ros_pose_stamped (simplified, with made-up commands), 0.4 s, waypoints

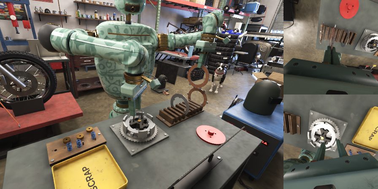R 520 -117 1014, -4 9 -100, 67 -74 -9, 36. L 406 289 1139, 2 -5 -100, 21 -98 5, 4. Base. Camera 951 -299 1304, -81 39 -43, 40 91 6
right_pose: {position: {x: 0.5196, y: -0.1169, z: 1.0137}, orientation: {x: -0.932, y: -0.359, z: 0.002, w: 0.048}}
right_gripper: {position: 0.0358}
left_pose: {position: {x: 0.4058, y: 0.2889, z: 1.1386}, orientation: {x: 0.994, y: 0.105, z: 0.007, w: 0.027}}
left_gripper: {position: 0.0035}
base: {forward: 0.0000, left: 0.0000, turn_left: 0.000}

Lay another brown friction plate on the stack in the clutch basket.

right_pose: {position: {x: 0.5198, y: -0.1114, z: 1.0385}, orientation: {x: -0.924, y: -0.358, z: -0.015, w: 0.133}}
left_pose: {position: {x: 0.4250, y: 0.1961, z: 1.1387}, orientation: {x: 0.980, y: 0.104, z: 0.022, w: 0.167}}
left_gripper: {position: 0.0000}
base: {forward: 0.0002, left: 0.0001, turn_left: 0.000}
